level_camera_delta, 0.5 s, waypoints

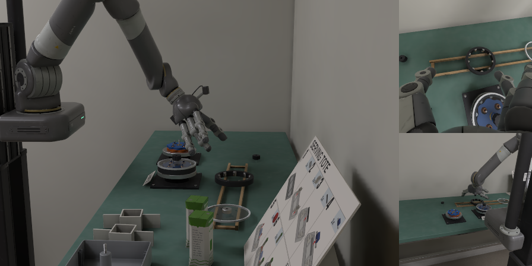R 45 395 1659, 65 72 -24, -34 -1 -94, 137, tips 0 -81 176, 30 125 157, 0 79 178, -30 125 157. Base. Camera 519, 0 22 98, 100 0 0

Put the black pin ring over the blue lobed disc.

R551540415500495497499t500500500i500500501m500500500r500500500 B500500500
